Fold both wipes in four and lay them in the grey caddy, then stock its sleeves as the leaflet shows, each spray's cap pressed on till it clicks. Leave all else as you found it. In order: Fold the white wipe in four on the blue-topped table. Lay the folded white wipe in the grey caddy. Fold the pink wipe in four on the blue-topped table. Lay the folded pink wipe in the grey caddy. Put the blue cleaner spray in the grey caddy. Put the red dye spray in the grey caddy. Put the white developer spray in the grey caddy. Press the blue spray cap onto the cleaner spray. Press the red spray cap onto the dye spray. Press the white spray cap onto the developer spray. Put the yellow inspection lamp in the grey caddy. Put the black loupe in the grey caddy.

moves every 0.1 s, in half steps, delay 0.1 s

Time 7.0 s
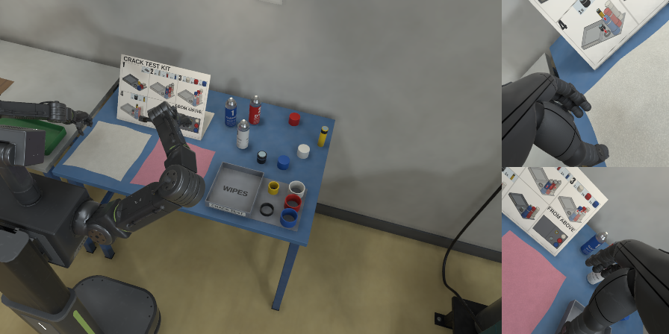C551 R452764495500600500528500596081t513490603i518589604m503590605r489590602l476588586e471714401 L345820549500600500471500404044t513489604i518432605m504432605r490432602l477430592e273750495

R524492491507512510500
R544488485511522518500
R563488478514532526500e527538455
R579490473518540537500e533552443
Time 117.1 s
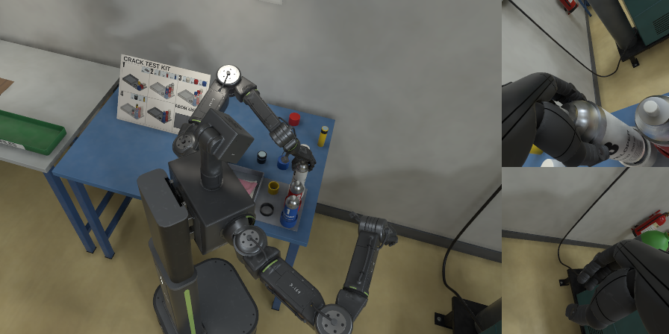C551 R624790408500600500587500550027t513520604i517559605m503559605r490559602l477561592e570761329 L570800489500600500400500493045t513489604i518432605m504432605r490438602l477438591e496742544

L497498503
hold
hold
hold
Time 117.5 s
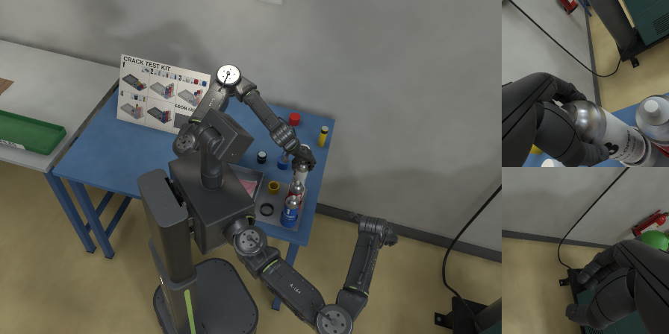C551 R624790408500600500587500550027t513520604i517559605m503559605r490559602l477561592e570761329 L570800489500600500400500493045t513490604i518432605m504432605r490439602l477438591e496742544

L497512501
L499526502
L497540501
L499544502
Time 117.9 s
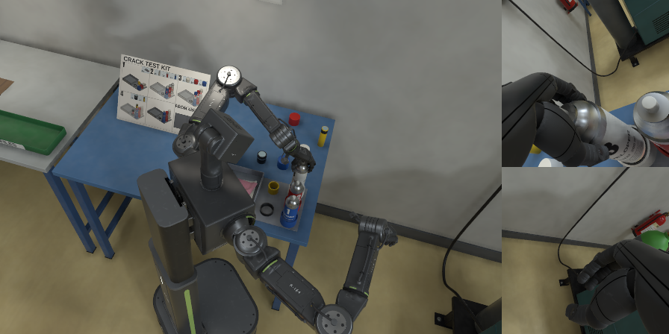C551 R624790408500600500587500550027t513520604i517559605m503559605r490559602l477561592e571761329 L570803490500600500400500493045t513490604i518432605m504432605r490439602l477438591e497743544

L497548501
L497546501
L496532500
hold
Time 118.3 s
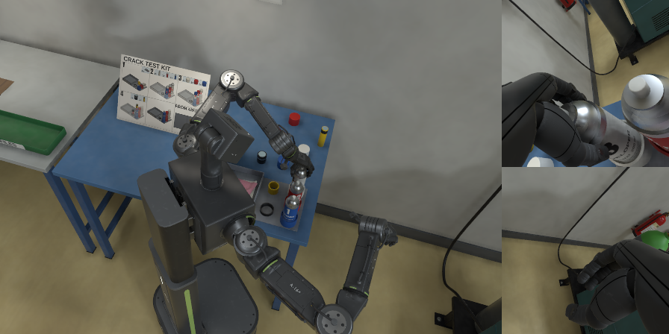C551 R624790408500600500587500550027t513520604i517559605m503559605r490559602l477561592e571761329 L570811490500600500400500493045t513490604i518432605m504432605r490439602l477438591e498748545

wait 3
Lt501476496i499515498m500508499
L497500501t500492500i500505500m500503500r500501500
Lt500501500i500499500m500499500r500499500l500499500
Lt500501500r500498500l500498500
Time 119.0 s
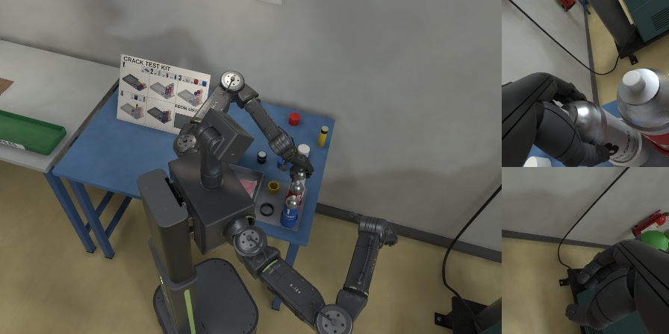C551 R624790408500600500587500550027t513520604i517559605m503559605r490559602l477561592e571761329 L570812490500600500400500493048t513492605i519431606m504431605r489438602l477437592e499749545

Lt500501500i500498500m500498500r500497500l500497500
Lt500501500i500498500m500497500r500497500l500497500
Lt500506499i500494500m500494500r500493500l500493500
Lt500508500i499492500m500491500r500487500l500486499
Lt500506500i499495500m500495500
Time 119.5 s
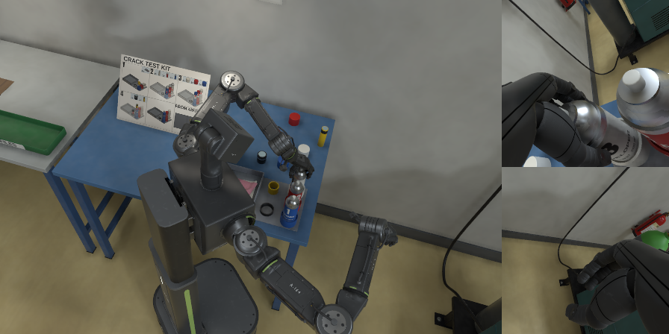C551 R624790408500600500587500550027t513520604i517559605m503559605r490559602l477561592e571761329 L570812490500600500400500493057t513496604i519427606m504426605r489432602l477431592e499750545

Lt500502500l500494499
Lt500499500
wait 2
L497470501e495476496
L497440501t500501500i500498500m500499500r500498500l500499499
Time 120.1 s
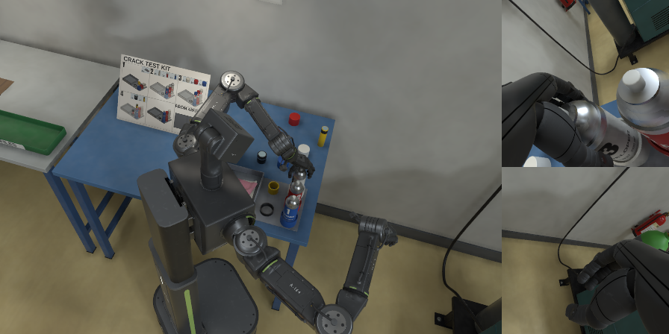C551 R624790408500600500587500550027t513520604i517559605m503559605r490559602l477561592e571761329 L570812490500600500400500493063t512499604i518423606m504422605r489423602l477421590e499750545

L496414505
L493416515500502500500
L483452545500510500500l500501501
L474496576500516500500
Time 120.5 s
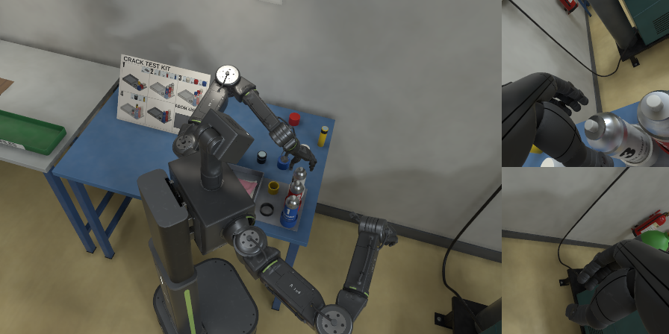C551 R624790408500600500587500550027t513520604i517559605m503559605r490559602l477561592e571761329 L570799491500600500400500494066t512500604i518421606m504422605r489421602l477421590e495743544

L465534599500522500500l500501501e410538538
L463550604500522500500l500499500e410544533
L463554604500524500500e413544526
L464556602500524500500e421542519
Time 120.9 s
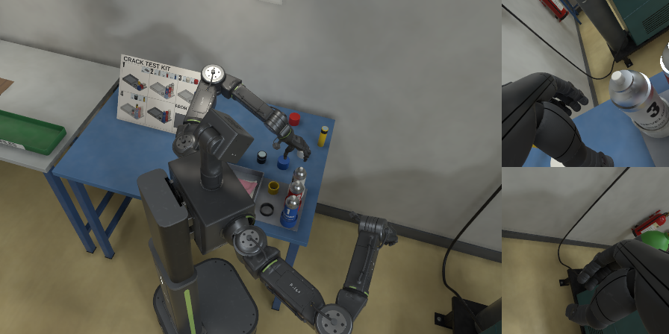C551 R624790408500600500587500550027t513520604i517559605m503559605r490559602l477561592e571761330 L565804507500600500400500506066t512500604i518421606m504422605r489421602l477421590e481747550

L465560599500524500500
L469566591502524501500
L476570566502520501500
L486566540503518499500
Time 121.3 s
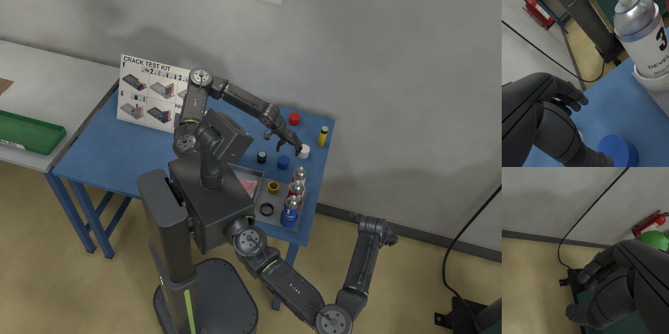C551 R624790408500600500587500550027t513520604i517559605m503559605r490559602l477561592e571761330 L559815524499600500402500521066t512500604i518421606m504422605r489421602l477421590e468755553

L493546515
L497522503
L498506499500502500500
hold
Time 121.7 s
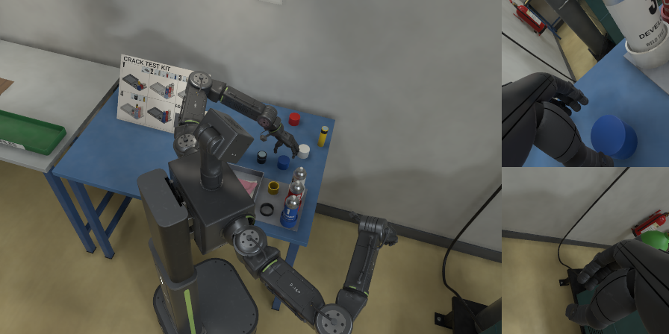C551 R624790408500600500587500550027t513520604i517559605m503559605r490559602l477561592e571761330 L558823527500600500404500527066t512500604i518421606m504422605r489421602l477421590e467759554

L498498499
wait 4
L499498497
hold
hold
hold
L498526499
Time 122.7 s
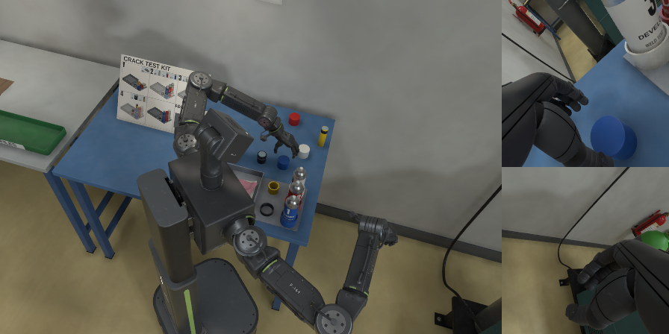C551 R624790408500600500587500550027t513520604i517559605m503559605r490559602l477561592e571761330 L558822527500600500404500527066t512500604i518421606m504422605r489421602l477421590e467759554

L498552499t500497500i500501500m500503500r500503500l500503501
L497572501t500495500i500503500m500505500r500506500l500505501
L497570501t500495500l500505501e522520499
L497548501t500495500i500503500m500505500r500505500l500504500
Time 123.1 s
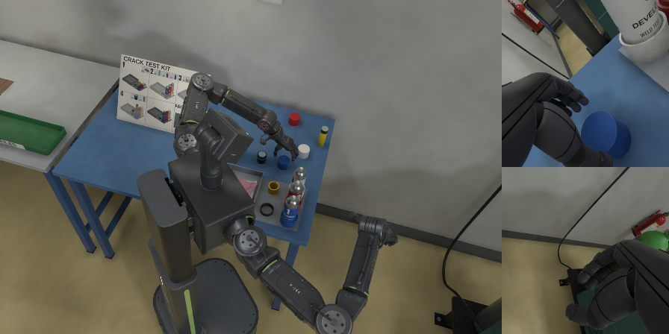C551 R624790408500600500587500550027t513520604i517559605m503559605r490559602l477561592e571761330 L558829527500600500404500527061t513497604i518423606m504424605r489424602l477426592e469761554

L496524498t500495500i500503500m500505500r500505500l499501499
Lt500495500i500503500m500505500r500505500l499499499
Lt500495500i500503500m500505500r500505500l499498498
Lt500501500i500503500m499500500r500505500
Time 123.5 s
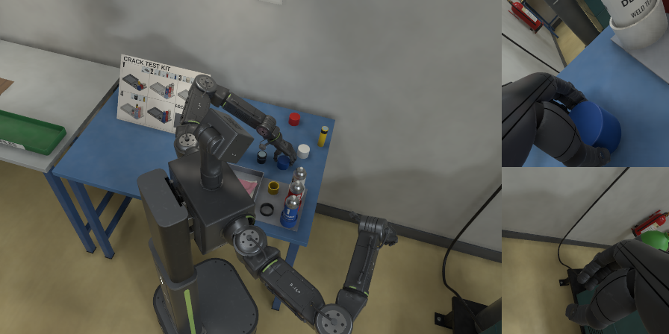C551 R624790408500600500587500550027t513520604i517559605m503559605r490559602l477561592e571761330 L558836527500600500404500527051t513492604i518426606m504430605r489431602l478432593e470763554

Lt500501500i500503500r500505500
Li500504500r500505500l500502499
Lr500505500l500505500
Lt500499500i500499500r500502500l500502500
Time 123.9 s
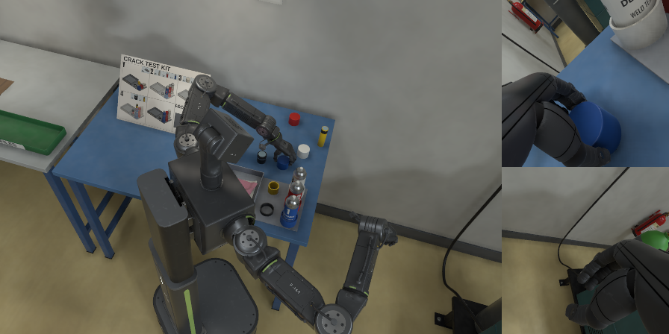C551 R624790408500600500587500550027t513520604i517559605m503559605r490559602l477561592e571761330 L558836527500600500404500527050t513493604i518430606m503430605r489437602l477431591e470763554

Lt501488499i500503499m501503499r500497500
Lt501478497i500509499m501506499
L500498500t502472494i500514498m501508498
Lt501475495i499515498
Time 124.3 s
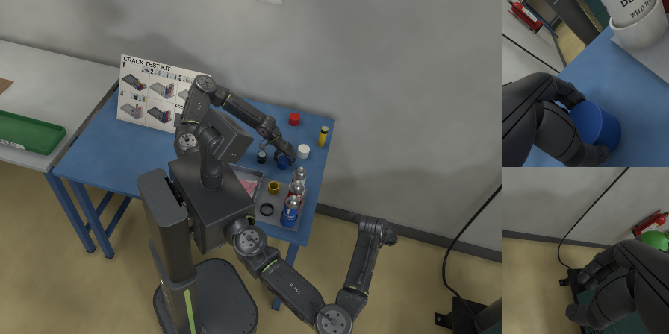C551 R624790408500600500587500550027t513520604i517559605m503559605r490559602l477561592e571761330 L558836527500600500404500527046t513489604i518430605m503430605r489436602l477433591e470763554

Lt502474494i499518497m500512498r500502500l500503500
Lr500503500
hold
hold
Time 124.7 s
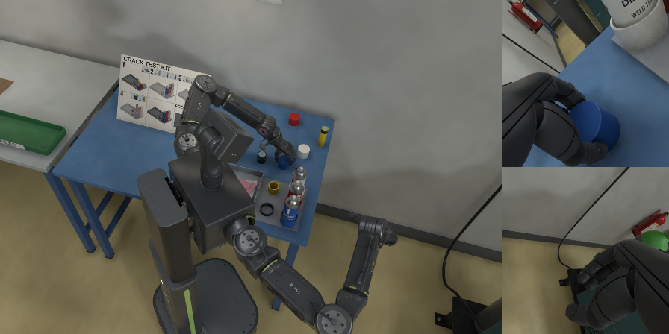C551 R624790408500600500587500550027t513520604i517559605m503559605r490559602l477561592e571761330 L559836527500600500404500527042t513487604i517432605m503432605r489437602l477435591e470763554

hold
L498466499
L496432498
L495396491
L490384478
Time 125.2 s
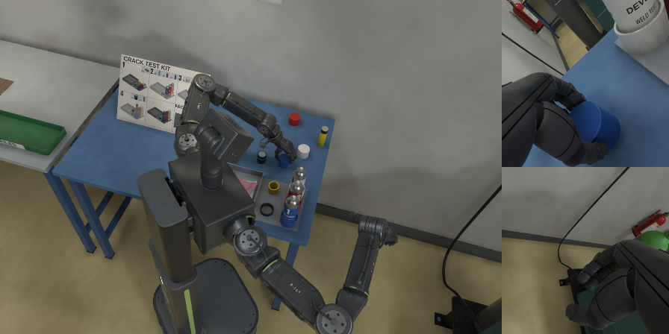C551 R624790408500600500587500550027t513520604i517559605m503559605r490559602l477561592e571761330 L559831527500600500404500527042t513487604i517432605m503433605r489438602l477436591e469761554

L484390453500504500500e486460496
L478402428500506500500
L476412409500506500500
L475418402500506500500
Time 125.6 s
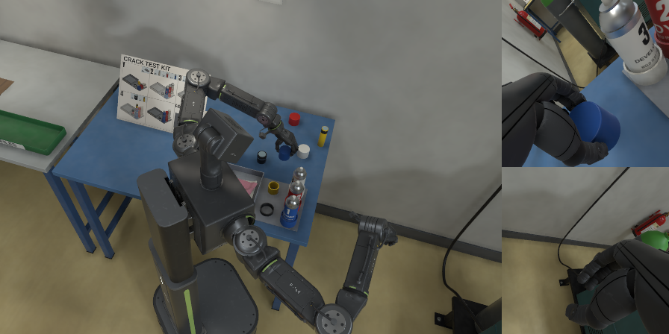C551 R624790408500600500587500550027t513520604i517559605m503559605r490559602l477561592e571761329 L556812521500600500404500529042t513487604i517432605m503433605r489438602l477436591e465755553

L476422399499508502500
L482424397499508502500
L488428393497508501500e547446484
L494432389498508499500
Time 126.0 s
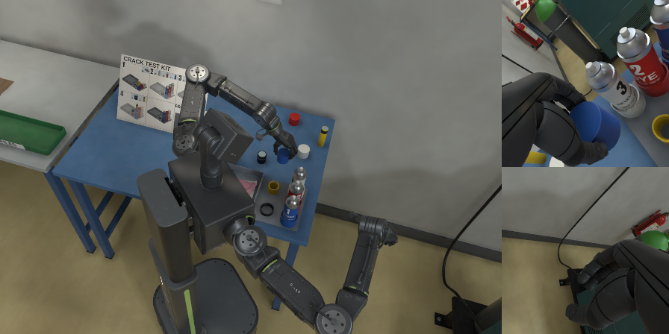C551 R624790408500600500587500550027t513520604i517559605m503559605r490559602l477561592e571761330 L553798504500600501405500532042t513487604i517432605m503433605r489438602l477436591e468748552

L500440385498508499500
L506450382500508500500
L517462378498510499500e598442455
L524474377498510499500e605444445
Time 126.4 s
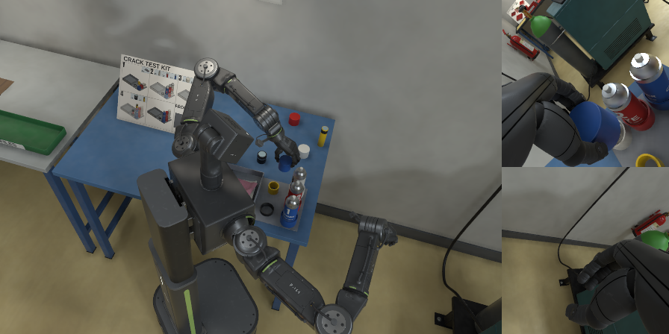C551 R624790408500600500587500550027t513520604i517559605m503559605r490559602l477561592e571761330 L552788484500600501407500537041t513487604i517432605m503433605r489438602l477436591e479738548

L530484377498510499500e607452435
L532496383498508499500e604464431
L526520411498506499500
L516542446
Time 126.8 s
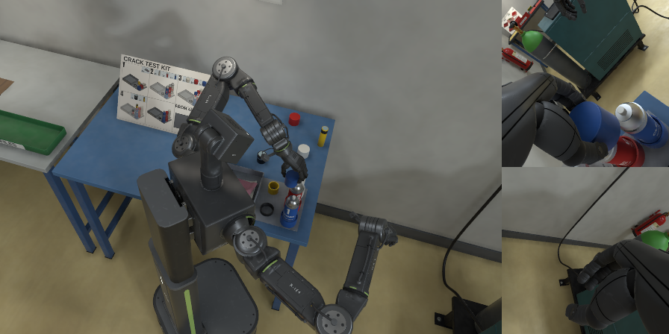C551 R624790408500600500587500550027t513520604i517559605m503559605r490559602l477561592e571761330 L557784463500600501409500542041t513487604i517432605m503433605r489438602l477436591e497729537

L506540478498502499500
hold
hold
L498500499
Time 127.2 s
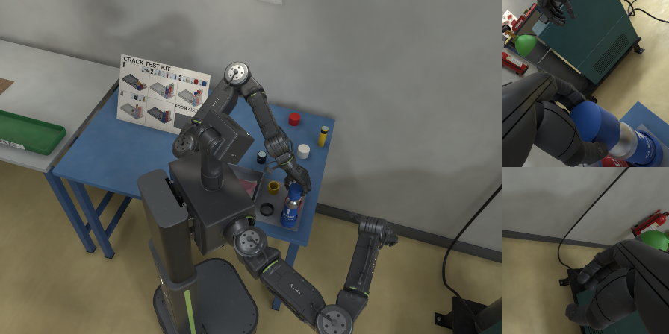C551 R624790408500600500587500550027t513520604i517559605m503559605r490559602l477561592e571761330 L560790456500600500410500543041t513487604i517432605m503433605r489438602l477436591e506730533

hold
L498502499t501471492i500517497m500510498
L497516501t501469491i500519497m500511498
L495534502t502466489i500521496m500513497r500502500l500502500
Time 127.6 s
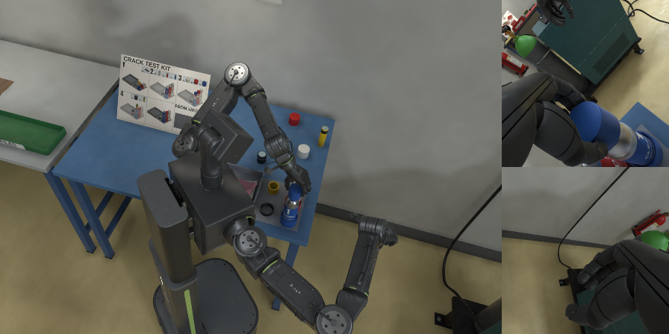C551 R624790408500600500587500550027t513520604i517559605m503559605r490559602l477561592e571761330 L560790456500600500410500543041t513486604i517432605m503433605r489438602l477436591e506730533

L495546502l500503500
L496550500
L496542500r500505499
L496534500e513518500
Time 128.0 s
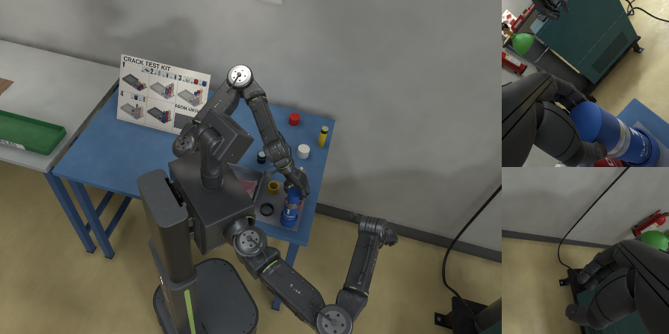C551 R624790408500600500587500550027t513520604i517559605m503559605r490559602l477561592e571761330 L560797456500600500410500543042t512487604i518433605m503433605r489438602l477438591e508734533

L497526501e509512500
L497522501e509512500
L496526500e509514500
L495530502t504463488r501503500
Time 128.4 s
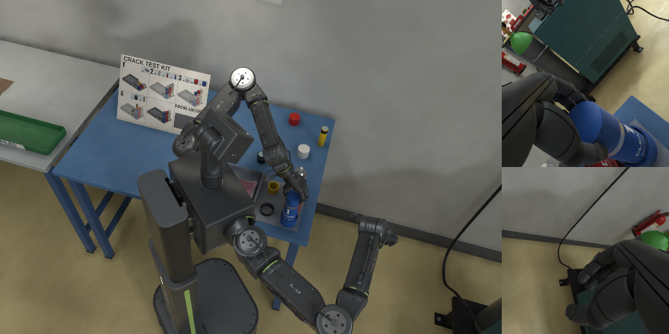C551 R624790408500600500587500550027t513520604i517559605m503559605r490559602l477561592e571761330 L560801456501600500410501543044t512489605i518432605m502433605r489440602l477439591e510736533

hold
L495526502
Li499521496m501513498r501505499
hold
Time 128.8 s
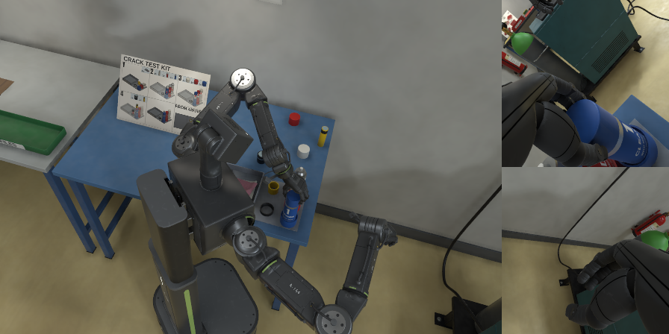C551 R624790408500600500587500550027t513520604i517559605m503559605r490559602l477561592e571761330 L560803456501600500410501543045t512489604i518432605m502432604r489440602l477439591e510737533

hold
L497516501
L497510501t503471493i499516498m501510499r500503499
L498504499t501490499i500506500m500503500r500501500
L498498499t500501500i500499500m500499500r500499500l500499500
